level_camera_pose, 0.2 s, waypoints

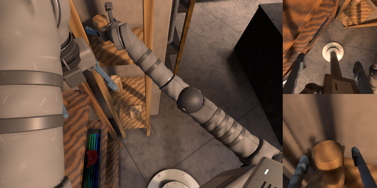R -206 498 664, -51 37 77, 84 0 55, 111. L -149 369 205, 0 100 0, 83 0 55, 124. Camera 1838, -3 86 50, 100 4 0
R448624416449537577584500555111 L463592301500600500583500555124

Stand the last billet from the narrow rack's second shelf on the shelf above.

R448624416449538577584500555111
